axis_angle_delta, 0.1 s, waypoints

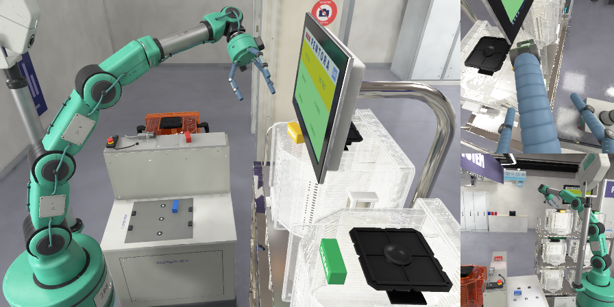R 762 238 580, 36 -73 -58, -64 -65 40, 128. Camera 696 -787 988, -3 84 -54, 100 3 -1

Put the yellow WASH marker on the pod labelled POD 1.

position: 0.2 0.1 -0.1; rotation: 0.17 0.41 -0.89 0.7
